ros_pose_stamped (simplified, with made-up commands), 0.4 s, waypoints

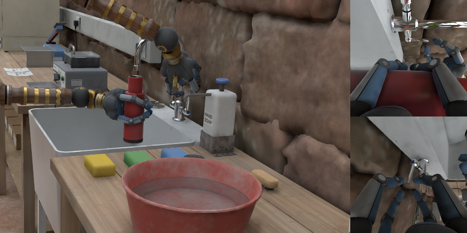R 968 61 1014, 56 47 -68, -31 88 36, 41, tips 0 -30 179, 31 0 179, 0 31 179, -31 0 179. L 838 113 918, 76 -65 -5, 49 51 71, 17, tips 0 18 172, 18 1 171, -2 -18 171, -17 0 171. Camera 117 -1608 1387, 42 87 -25, 91 -42 7
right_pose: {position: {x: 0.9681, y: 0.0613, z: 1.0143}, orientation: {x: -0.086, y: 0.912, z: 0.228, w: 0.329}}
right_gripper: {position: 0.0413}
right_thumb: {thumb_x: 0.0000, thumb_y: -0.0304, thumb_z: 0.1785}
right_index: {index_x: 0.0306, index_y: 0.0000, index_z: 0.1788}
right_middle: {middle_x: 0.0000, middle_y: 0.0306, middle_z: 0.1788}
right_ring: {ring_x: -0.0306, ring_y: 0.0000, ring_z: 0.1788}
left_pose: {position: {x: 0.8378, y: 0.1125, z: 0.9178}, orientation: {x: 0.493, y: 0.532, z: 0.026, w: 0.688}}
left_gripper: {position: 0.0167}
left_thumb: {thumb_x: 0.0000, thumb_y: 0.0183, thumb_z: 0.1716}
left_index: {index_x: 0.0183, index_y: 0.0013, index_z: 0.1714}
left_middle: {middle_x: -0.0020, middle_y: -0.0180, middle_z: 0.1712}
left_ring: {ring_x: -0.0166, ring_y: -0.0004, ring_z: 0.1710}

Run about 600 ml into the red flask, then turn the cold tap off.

right_pose: {position: {x: 0.9680, y: 0.0613, z: 1.0143}, orientation: {x: -0.085, y: 0.912, z: 0.229, w: 0.329}}
right_gripper: {position: 0.0417}
right_thumb: {thumb_x: 0.0000, thumb_y: -0.0305, thumb_z: 0.1790}
right_index: {index_x: 0.0310, index_y: 0.0000, index_z: 0.1791}
right_middle: {middle_x: 0.0000, middle_y: 0.0310, middle_z: 0.1791}
right_ring: {ring_x: -0.0310, ring_y: 0.0000, ring_z: 0.1791}
left_pose: {position: {x: 0.8387, y: 0.1153, z: 0.9182}, orientation: {x: 0.492, y: 0.536, z: 0.030, w: 0.686}}
left_gripper: {position: 0.0012}
left_thumb: {thumb_x: -0.0010, thumb_y: 0.0076, thumb_z: 0.1659}
left_index: {index_x: 0.0032, index_y: -0.0085, index_z: 0.1643}
left_middle: {middle_x: 0.0140, middle_y: -0.0040, middle_z: 0.1632}
left_ring: {ring_x: -0.0076, ring_y: 0.0116, ring_z: 0.1670}
